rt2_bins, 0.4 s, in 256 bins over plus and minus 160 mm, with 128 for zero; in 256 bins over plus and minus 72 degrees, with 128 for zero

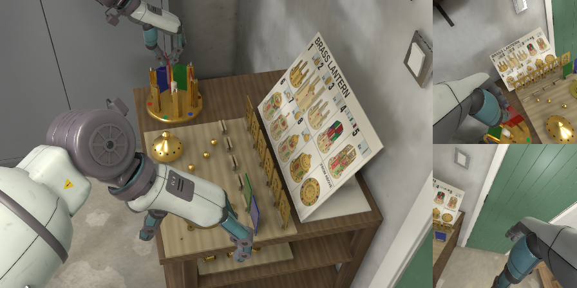R 492 -488 428, 0 -1 -100, 90 -44 0, 119, tips 21 -14 152, 30 130 154, 6 130 155. L 615 160 233, 4 -9 -99, -99 11 -5, 0, tips 22 -50 153, 30 -67 154, 7 -68 154. Base. Camera 382 -878 1109, 22 62 -75, 95 -32 2

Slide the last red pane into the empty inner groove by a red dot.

0 128 128 128 128 128 128 0 128 128 128 128 128 128 128 128 128 111 176 128 126 128 128 255 128 128 128 128 128 128 128 128 128 128 128 128
